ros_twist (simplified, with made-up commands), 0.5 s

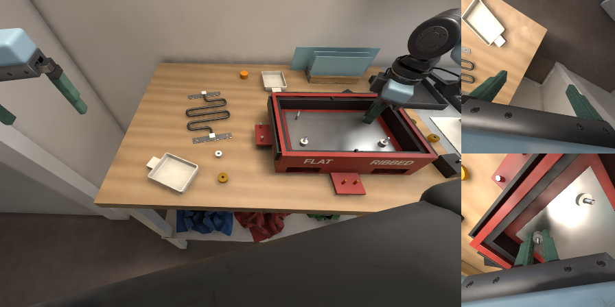R 472 -481 59, 1 0 -100, -71 70 -1, 17. L 518 251 193, 0 1 -100, 0 100 1, 110. Base. Head -14 55. Camera 193 -17 423, 56 -13 -82, -23 -97 0

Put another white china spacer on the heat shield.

right_twist: {linear: {x: 0.000, y: 0.000, z: 0.006}, angular: {x: 0.00, y: 0.00, z: 0.00}}
right_gripper: {position: 0.030}
left_twist: {linear: {x: 0.000, y: 0.000, z: 0.000}, angular: {x: 0.00, y: 0.00, z: 0.00}}
left_gripper: {position: 0.110}
cmd_vel: {linear: {x: 0.000, y: 0.000}, angular: {z: 0.000}}
head: {pan: 0.00, tilt: 0.00}
